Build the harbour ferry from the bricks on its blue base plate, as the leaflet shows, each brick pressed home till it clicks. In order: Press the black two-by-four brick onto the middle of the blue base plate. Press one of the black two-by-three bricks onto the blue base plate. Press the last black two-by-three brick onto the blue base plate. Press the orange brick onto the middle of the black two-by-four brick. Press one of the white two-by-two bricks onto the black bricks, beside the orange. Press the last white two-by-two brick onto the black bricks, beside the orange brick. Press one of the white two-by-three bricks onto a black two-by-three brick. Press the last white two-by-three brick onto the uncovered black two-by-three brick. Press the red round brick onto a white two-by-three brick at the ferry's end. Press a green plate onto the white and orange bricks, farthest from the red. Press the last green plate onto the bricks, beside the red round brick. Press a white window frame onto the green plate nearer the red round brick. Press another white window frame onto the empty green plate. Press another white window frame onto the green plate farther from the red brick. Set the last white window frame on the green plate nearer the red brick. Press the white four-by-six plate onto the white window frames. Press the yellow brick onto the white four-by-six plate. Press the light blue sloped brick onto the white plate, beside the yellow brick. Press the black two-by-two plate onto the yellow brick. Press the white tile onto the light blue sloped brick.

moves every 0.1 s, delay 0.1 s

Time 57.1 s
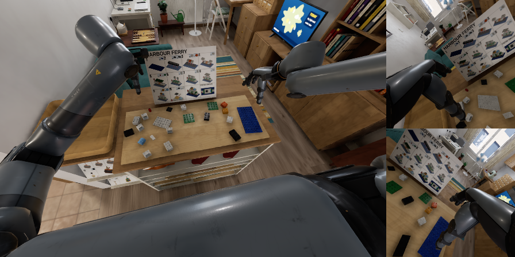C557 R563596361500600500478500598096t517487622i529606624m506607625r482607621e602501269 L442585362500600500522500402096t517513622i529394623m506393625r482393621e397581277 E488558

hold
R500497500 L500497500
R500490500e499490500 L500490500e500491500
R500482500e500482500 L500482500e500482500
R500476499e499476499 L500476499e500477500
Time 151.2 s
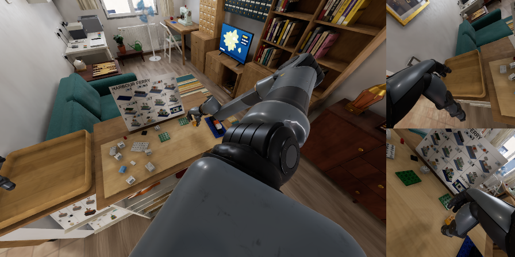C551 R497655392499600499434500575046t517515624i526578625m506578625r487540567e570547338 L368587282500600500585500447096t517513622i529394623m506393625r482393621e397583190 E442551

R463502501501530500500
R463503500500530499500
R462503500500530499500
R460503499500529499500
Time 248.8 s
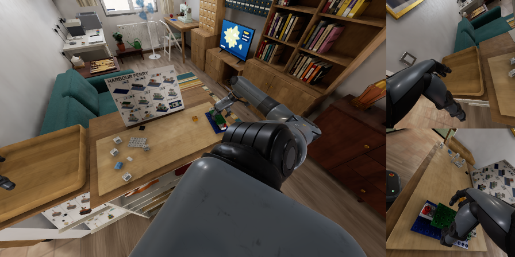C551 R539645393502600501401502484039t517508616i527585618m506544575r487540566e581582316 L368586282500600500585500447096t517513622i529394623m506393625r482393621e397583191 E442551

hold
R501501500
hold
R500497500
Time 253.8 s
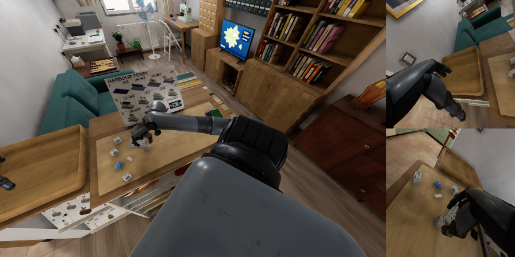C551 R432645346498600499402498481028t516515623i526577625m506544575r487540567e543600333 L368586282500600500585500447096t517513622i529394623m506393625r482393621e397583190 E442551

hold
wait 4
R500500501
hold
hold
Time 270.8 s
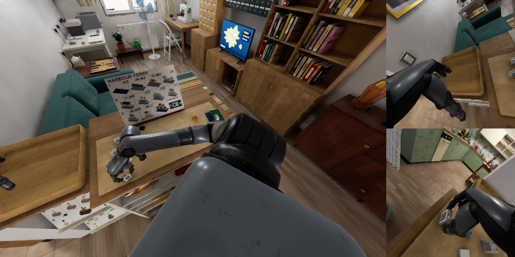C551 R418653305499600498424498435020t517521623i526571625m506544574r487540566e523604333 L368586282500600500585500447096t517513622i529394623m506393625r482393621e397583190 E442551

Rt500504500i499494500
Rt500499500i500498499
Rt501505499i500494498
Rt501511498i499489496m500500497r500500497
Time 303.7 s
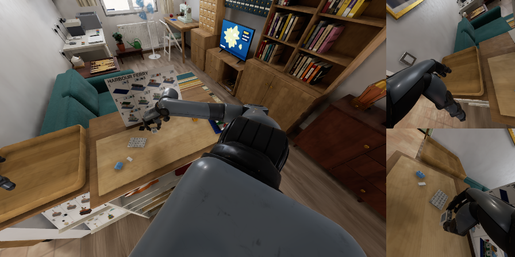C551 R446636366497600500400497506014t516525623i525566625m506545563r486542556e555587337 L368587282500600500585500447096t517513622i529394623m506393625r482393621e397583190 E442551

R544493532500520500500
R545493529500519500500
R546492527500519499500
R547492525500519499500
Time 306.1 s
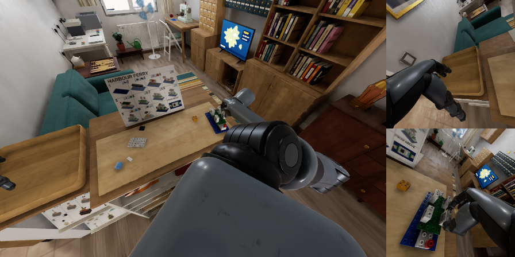C551 R545637394500600503488497599014t517524623i525566625m506545563r486543556e587590286 L368587282500600500585500447096t517513622i529394623m506393625r482393621e397583190 E442551

Rt502516496
hold
hold
R499503500
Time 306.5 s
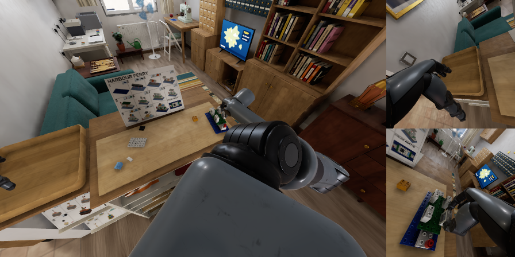C551 R545637394500600503488497599014t516525623i525566625m506545563r486543556e587590286 L368587282500600500585500447096t517513622i529394623m506393625r482393621e397583190 E442551

R499506500501501500500
R500506499e500501499
R500505499
R500503498
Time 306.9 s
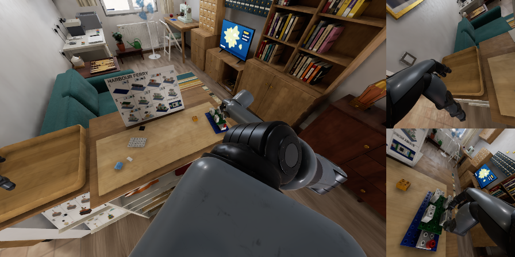C551 R545638394500600503489497599014t516525623i525566625m506545563r486543556e586591286 L368586282500600500585500447096t517513622i529394623m506393625r482393621e397583190 E442551

R499501498
R501500497
R502500498
R502500500
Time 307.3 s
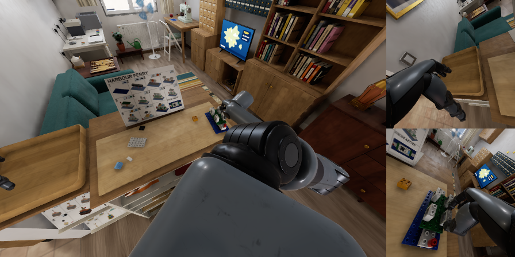C551 R545639393500600504489496599014t516525623i525566625m506545563r486543556e586590285 L368586282500600500585500447096t517513622i529394623m506393625r482393621e397583191 E442551

R501501502
R500501503
R499500502
R499500500
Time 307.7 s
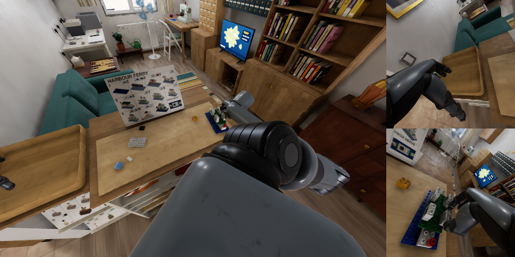C551 R546639394500600504489496599014t516525623i525566625m506545563r486543556e586590286 L368586282500600500585500447096t517513622i529394623m506393625r482393621e397583191 E442551

R499500499
R500500499
hold
hold
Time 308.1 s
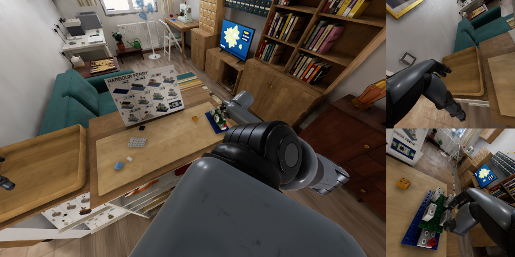C551 R545639393500600504489497599014t516525623i525566625m506545563r486543556e586590285 L368586282500600500585500447096t517513622i529394623m506393625r482393621e397583191 E442551

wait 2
R500502499t505524493i498476491m500500501
R500504499499500500500t506528491i498472488
R500506500t506529491
R500508500i498471488
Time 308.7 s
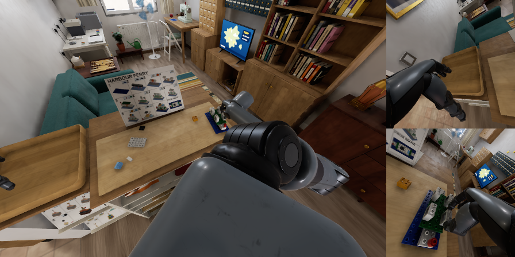C551 R545639394500600503489497599013t516525623i525566625m506545564r486543556e586591286 L368586282500600500585500447096t517513622i529394623m506393625r482393621e397583191 E442551

hold
hold
hold
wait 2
R501503499t506533487i497466484
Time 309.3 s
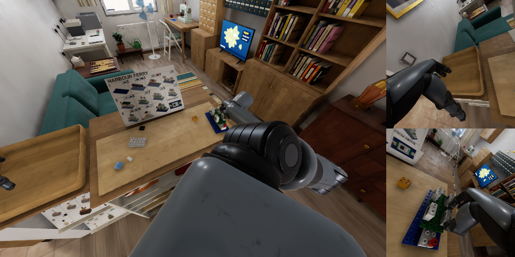C551 R545640394500600503489497599013t516525623i525566625m506545564r486543556e586591286 L368586282500600500585500447096t517513622i529394623m506393625r482393621e397583191 E442551

R501501499t505526491i498473489
Rt502509498i499490497
R500501500t500499500i500501500
Rt500498500i500501500
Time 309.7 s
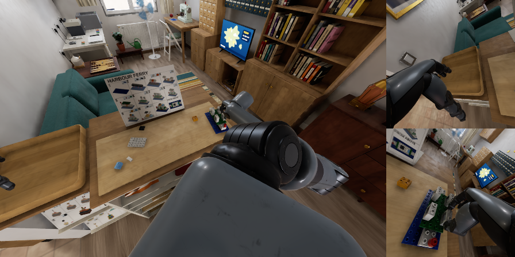C551 R545640393500600503489497599014t516525623i525567625m506545564r486543556e586591285 L368586282500600500585500447096t517513622i529394623m506393625r482393621e397583190 E442551

Rt500498500i500501500
Rt500498500i500501500
Rt501495500i501505500m500500502r500499502
Rt501492500i501509499m500499505r500499505
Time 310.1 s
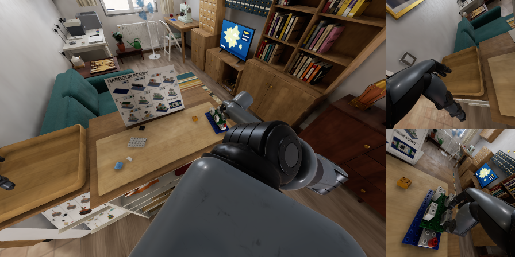C551 R545640393500600503489497599018t516522623i526569625m506545564r486543556e586591286 L368586282500600500585500447096t517513622i529394623m506393625r482393621e397583190 E442551

Rt501494500m500498507r500499505
Ri500504500m500499507r500499505
Rm500500506r500499505
Rr500499504
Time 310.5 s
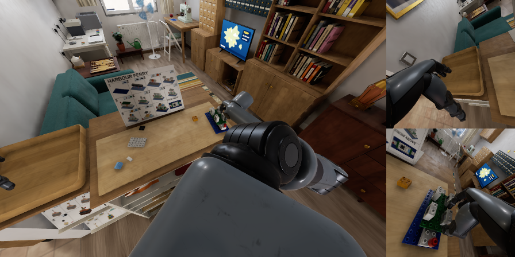C551 R545640393500600503489497599027t517516623i526577625m506543571r487542562e586591286 L368586282500600500585500447096t517513622i529394623m506393625r482393621e397583191 E442551

Rr500499503
Rm500500501
hold
R500498500r500500501
R500491500
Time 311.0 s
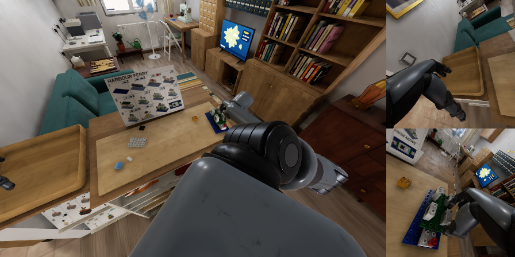C551 R545640393500600503489497599028t517516623i526577625m506544574r487540566e586591286 L368586282500600500585500447096t517513622i529394623m506393625r482393621e397583191 E442551

R500482500
R500474499
R500471499e503495502
R500481500e500499501
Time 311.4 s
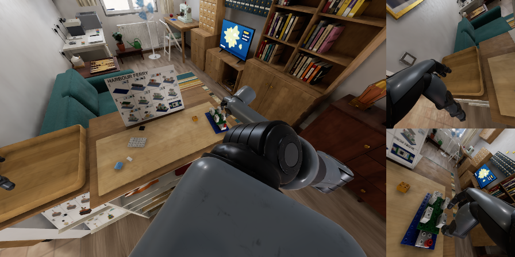C551 R545632393500600503489497599028t517516623i526577625m506544575r487540567e588588286 L368586282500600500585500447096t517513622i529394623m506393625r482393621e397583190 E442551

R500493500e499501501
hold
hold
hold
Rt500497501i500504501
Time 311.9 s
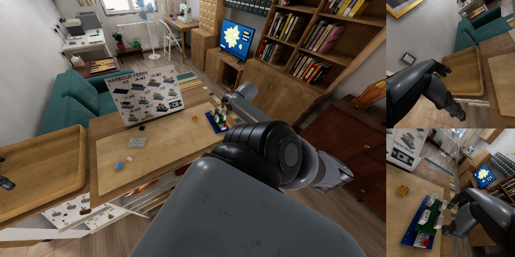C551 R545628393500600503489497599028t517516623i526577625m506544575r487540567e588588286 L368586282500600500585500447096t517513622i529394623m506393625r482393621e397583190 E442551

Rt500489502i501513502
Rt500479500i502519500
Rt500476498i502523498
Rt501482497i502517497
hold
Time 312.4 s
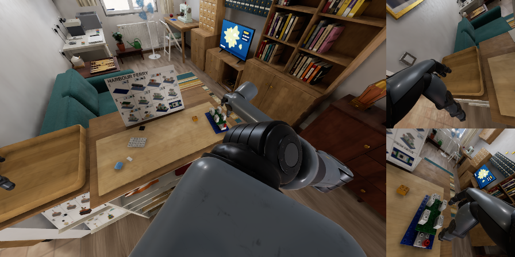C551 R545628393500600503489497599056t516497624i528596626m506544575r487540567e588588286 L368586282500600500585500447096t517513622i529394623m506393625r482393621e397583191 E442551

hold
hold
Rt500499500
hold
hold
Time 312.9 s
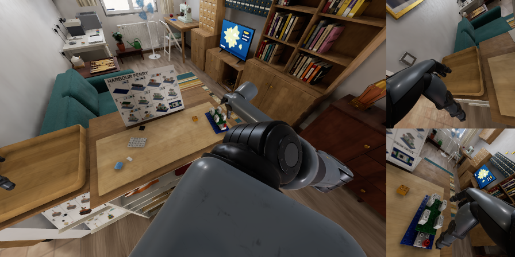C551 R545628393500600503489497599071t517487622i529605624m506544575r487540567e588588286 L368586282500600500585500447096t517513622i529394623m506393625r482393621e397583191 E442551

R491501502t500503501i500498501
R481501503500501500500t499508502i499492502
R469502505500502500500t500512501i499489501
R459503505500503500500t500511501i499488501
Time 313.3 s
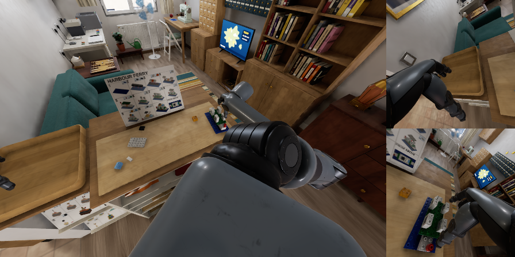C551 R540629394500600503490497599063t517492623i528600625m506544575r487540567e586590289 L368586282500600500585500447096t517513622i529394623m506393625r482393621e397583191 E442551

R452505504500504500500t500510498i499490497
R449507502500504500500t500510492i499490491
R448508500500503500500t500512487i499489487
R448508498500503500500t500512496i499493500m500500499r500500499e478513526
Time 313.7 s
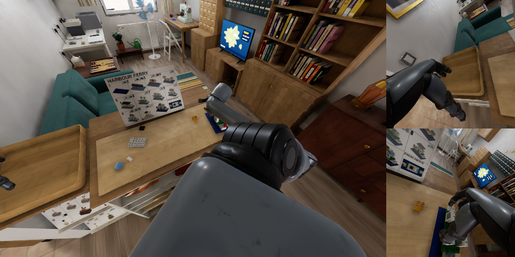C551 R520631395500600503496497600041t517507620i527585620m506544575r487540567e579597299 L368586282500600500585500447096t517513622i529394623m506393625r482393621e397583190 E442551

R448508495499503500500t500499499i500500498m500500501r500499500
R449508492499503500500t500501498i500500499r500499500
R449508489500503501500t500508497i499489494m500500499r500500498
R450509486500503501500t500498498i500501498m500501500r500501500
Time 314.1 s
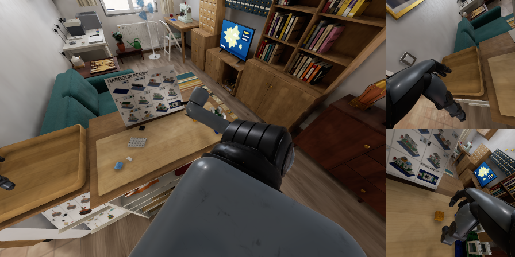C551 R497635393501600502500498600033t517512615i527581616m506544575r487540567e568603309 L368586282500600500585500447096t517513622i529394623m506393625r482393621e397583190 E442551

R450508484500503500500t500501500i500500499m500500499
R451508482500502500500t501507499i500494498m500500498r500500499
R452509479499502501500t500500499i500501500m500500501r500500501e468511510
R454509477499503501500t500506499i499494498m500500499r500500498
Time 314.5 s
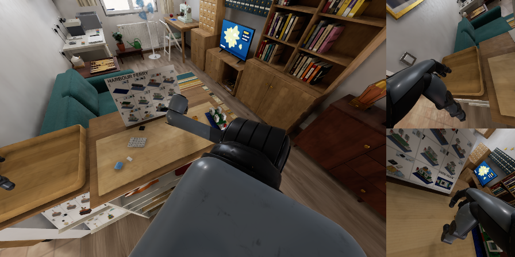C551 R476638385501600502504498600025t518518613i526574613m506544573r487540566e554609315 L368586282500600500585500447096t517513622i529394623m506393625r482393621e397583191 E442551

R455508475500503500500t500494497i501506498m500500502r500500501
R455509472500503500500t500499499i500500499m500499500
R457509470499504500500t500504498i500496498m500500497r500500498
R458509469499504500500t499497499i500503500m500500501r500500501
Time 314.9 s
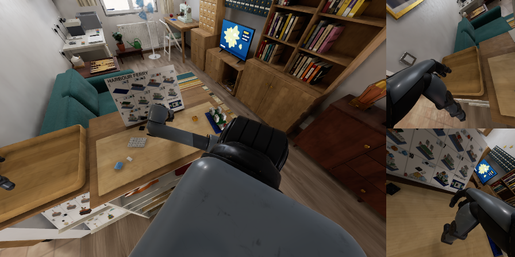C551 R457642374501600502509498600028t517516611i527577612m506544574r487540566e539614317 L368586282500600500585500447096t517513622i529394623m506393625r482393621e397583191 E442551

R458510471499503500500t500496499m500500501e464505497
R456510474500503501500e462503498
R453510479500503501500
R452509484499503500500
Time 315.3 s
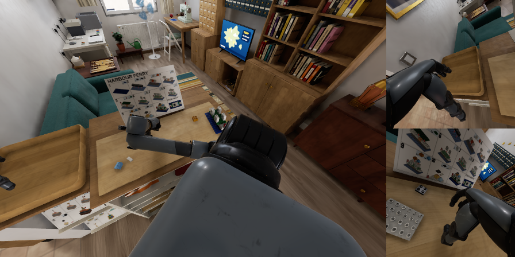C551 R438646362500600502515498599031t517513610i527579612m506543575r487540567e523617315 L368586282500600500585500447096t517513622i529394623m506393625r482393621e397583191 E442551

R455508487499503500500
R461507489500503501500
R471505491500502501500
R481503494
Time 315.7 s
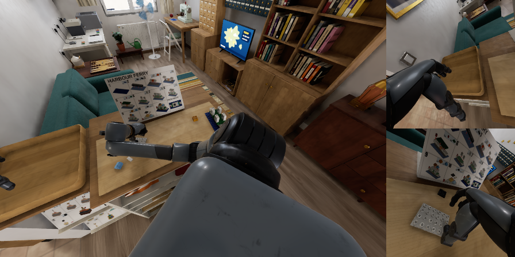C551 R420650357500600501519499598032t517513610i527580612m506543575r487540567e505615313 L368586282500600500585500447096t517513622i529394623m506393625r482393621e397583191 E442551

R491502497
hold
hold
hold
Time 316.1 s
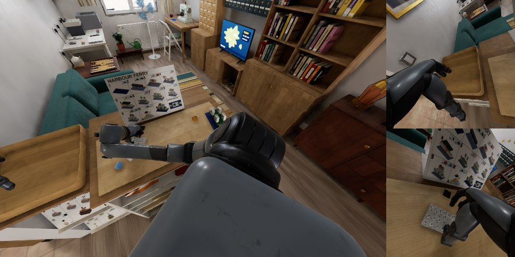C551 R416651356500600501520499598032t517513610i527580612m506543575r487540567e500614312 L368586282500600500585500447096t517513622i529394623m506393625r482393621e397583191 E442551

hold
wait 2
R499508501
R498517501
R498520500
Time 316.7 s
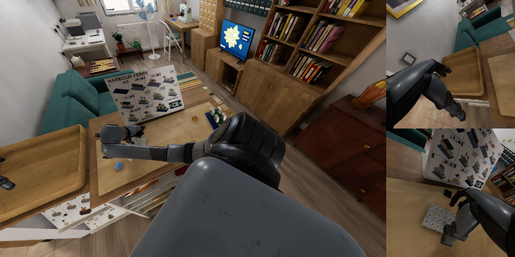C551 R416653356500600501520499598032t517513610i527580612m506543575r487540567e500614312 L368586282500600500585500447096t517513622i529394623m506393625r482393621e397583191 E442551

R499518499
R500513499
R501508500
R501504500
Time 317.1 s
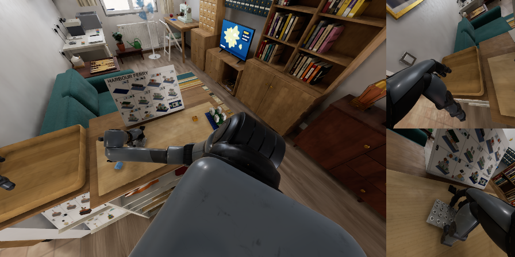C551 R416660356500600501519499598032t517513610i527580612m506543575r487540567e500615311 L368586282500600500585500447096t517513622i529394623m506393625r482393621e397583191 E442551

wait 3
Ri500501500
Rt499499500
hold
Rt499499501
Rt500503498i500497498
Rt500505498i500495498
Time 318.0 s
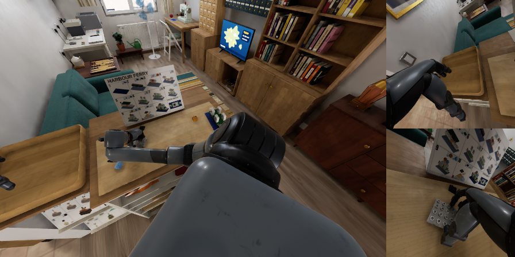C551 R416660356500600501520499598032t517513610i527580611m506543575r487540567e500615311 L368586282500600500585500447096t517513622i529394623m506393625r482393621e397583191 E442551

hold
Rt500501500i500499500
Rt501503500i500497500m500500499r500500498
Rt501504500i500496499m500500497r500500497
hold
Rm500500497r500500497
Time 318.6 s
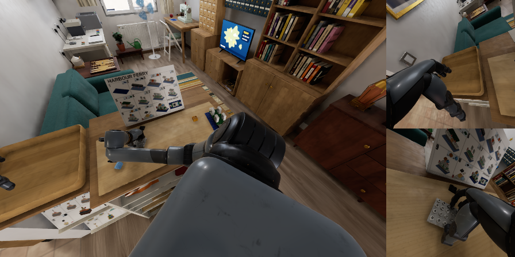C551 R416660356500600501519499598030t517515609i527578610m506544573r487540565e500615311 L368586282500600500585500447096t517513622i529394623m506393625r482393621e397583191 E442551

Rm500500497r500500497
hold
Rm500500497r500500497
hold
R500497501m500500497r500501497
